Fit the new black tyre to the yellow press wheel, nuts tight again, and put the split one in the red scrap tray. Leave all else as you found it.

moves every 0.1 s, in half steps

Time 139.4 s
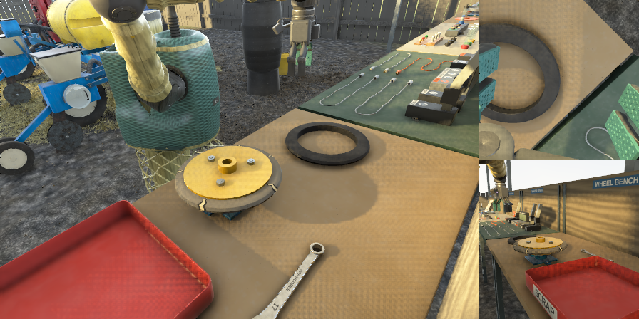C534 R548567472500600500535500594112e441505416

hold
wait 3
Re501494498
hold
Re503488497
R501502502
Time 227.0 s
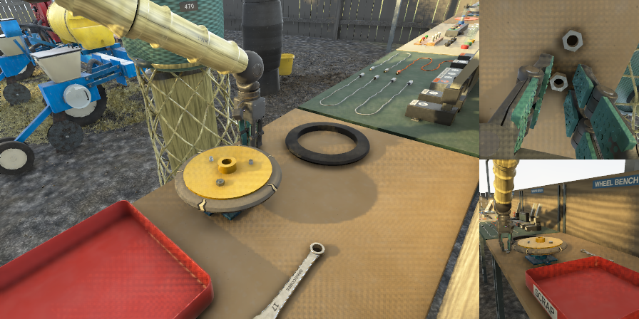C534 R506610441500600500429500571025e420490385

R499420498500502500500e479450498
R498404494500508500500e470440499
R494402481500524500500e463438501
R492410467501542502500e456444501
R488438453501558502500e449466499
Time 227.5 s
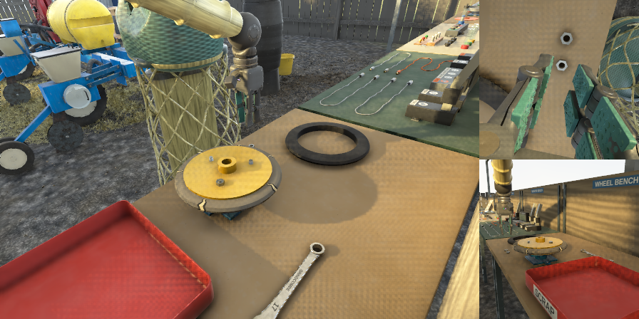C534 R505586437500600500443500582025e411475384

R487464443500570500500e447484497
R486486439500576500500e453496497
R486496439500576500500e458502498
R485502442500576500500e458506498
R486502439500576500500e462506499
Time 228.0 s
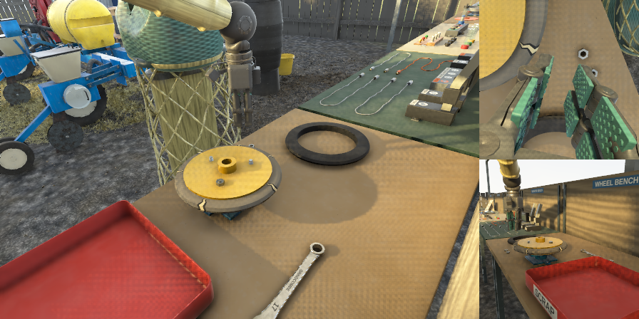C534 R501582421500600500508500600024e398474384

R485502438500576500500e465504500
R484502440500574500500e469506501
R484502440498574501500e469504501
R486502441498576501500e471502500
R485502442500576500500e473504502
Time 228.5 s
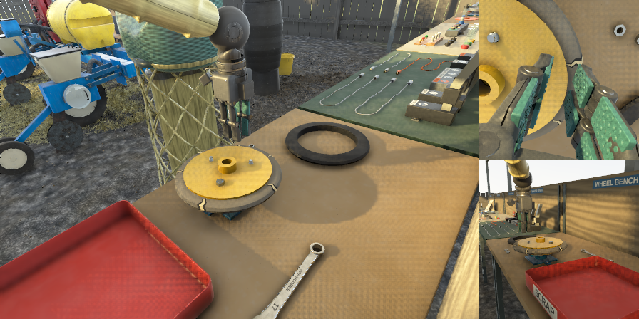C534 R497582404500600500571500570024e389475384

R486502439500576500500e475504501
R486502439500574500500e475506501
R484502440500576500500e475508501
R485502442498576501500e482504501
R484502440498576501500e486500502
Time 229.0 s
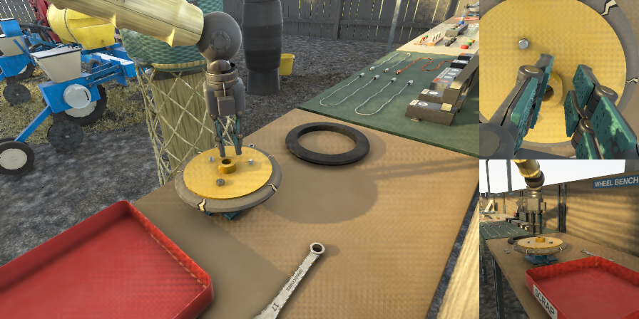C534 R493583388500600500600500506025e382477384

R486502439500574500500e488504502
R486500439500574500500e488502502
R486500446498570501500e490502501
R487502452498562501500e490504501
R491502463500548500500e492506500
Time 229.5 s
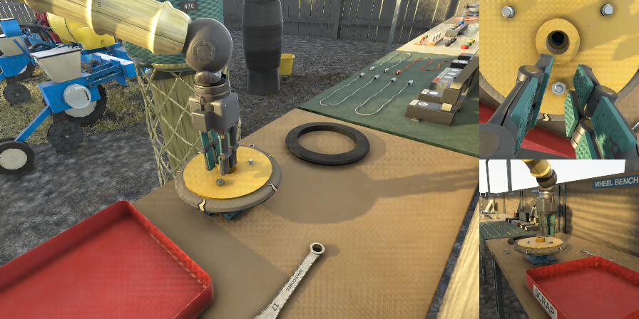C534 R489583373500600500583500444025e379477385

R494500475500534500500
R496500487
R499500498498504501500
hold
R501498502500500500500
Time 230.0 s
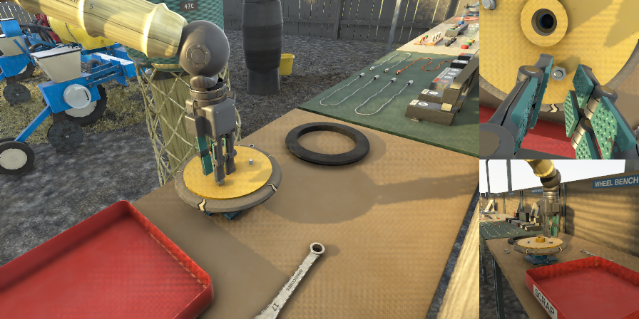C534 R488584369500600500573500431024e379477385

hold
R500502500
R501516502
R501530502
R499532502
